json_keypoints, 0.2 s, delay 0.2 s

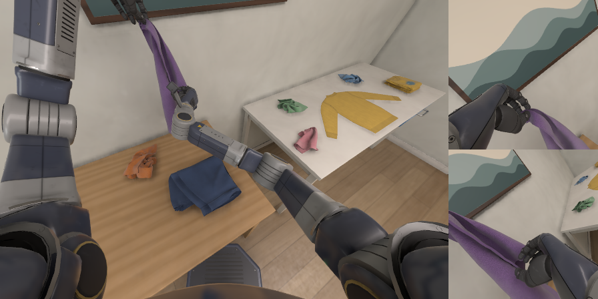R 676 193 1207, 69 70 -17, 71 -70 0, 18, tips 15 31 125, 21 63 125, 4 63 125, -13 64 122, -28 66 110. L 703 252 1430, 43 -7 -90, -89 -17 -42, 0, tips 20 -45 121, 26 -60 126, 3 -57 125, -13 -51 122, -28 -53 109. Base. Head 0 52. Camera 111 1 1544, 62 0 -79, 0 -100 0
{"right": {"points": [592.8, 108.6, 1227.5, 662.6, 205.9, 1206.9, 689.3, 179.4, 1206.8], "thumb": [15.0, 30.7, 124.6], "index": [21.1, 63.2, 125.2], "middle": [4.1, 63.5, 125.5], "ring": [-12.6, 63.8, 121.7], "little": [-28.0, 65.6, 109.5]}, "left": {"points": [651.2, 260.1, 1537.6, 694.3, 249.9, 1425.6, 712.1, 253.4, 1434.0], "thumb": [19.5, -44.9, 121.4], "index": [26.0, -59.7, 126.1], "middle": [3.0, -57.1, 124.8], "ring": [-12.7, -51.4, 122.0], "little": [-27.9, -53.4, 109.2]}, "base": [0.0, 0.0, 0.000], "head": [-0.002, 0.902]}

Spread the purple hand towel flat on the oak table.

{"right": {"points": [599.9, 140.5, 1226.6, 686.3, 223.1, 1205.9, 706.4, 194.5, 1205.8], "thumb": [15.0, 31.7, 124.6], "index": [21.1, 62.2, 125.2], "middle": [4.1, 61.5, 125.5], "ring": [-12.6, 62.1, 121.7], "little": [-27.9, 63.9, 109.5]}, "left": {"points": [651.1, 261.7, 1537.5, 694.3, 251.3, 1425.6, 712.1, 254.8, 1433.9], "thumb": [19.7, -71.4, 106.3], "index": [19.8, -38.8, 116.4], "middle": [4.7, -47.5, 119.9], "ring": [-12.7, -51.3, 122.0]}, "head": [0.000, 0.902]}
